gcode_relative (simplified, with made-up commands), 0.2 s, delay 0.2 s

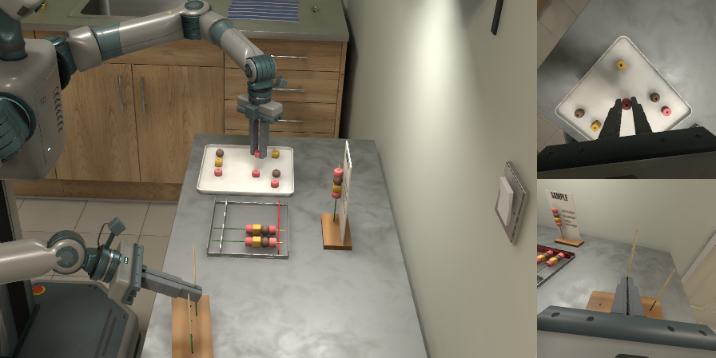R 555 -547 121, 89 12 -44, 13 -99 0, 2. L 660 157 56, 0 0 -100, 80 -60 0, 21. Base. Camera 695 -1573 1005, 0 86 -51, 100 2 3

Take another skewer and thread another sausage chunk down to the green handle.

T1 G91 G1 X10.0 Y56.4 Z-1.1 A-0.1 B0.0 C4.6 S0.0
T2 G91 G1 X-0.7 Y-13.1 Z15.6 A0.0 B0.0 C0.0 S19.9
